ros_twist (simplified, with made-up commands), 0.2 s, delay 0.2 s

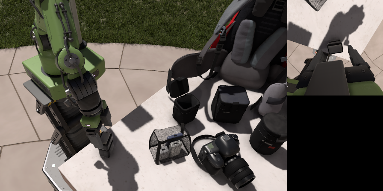R 423 -88 118, 15 9 -98, 51 -86 0, 81. Camera 804 -329 768, -45 52 -72, 73 68 4

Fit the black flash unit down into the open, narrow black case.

twist: {linear: {x: -0.002, y: 0.002, z: -0.019}, angular: {x: 0.00, y: 0.00, z: 0.00}}
gripper: {position: 0.081}
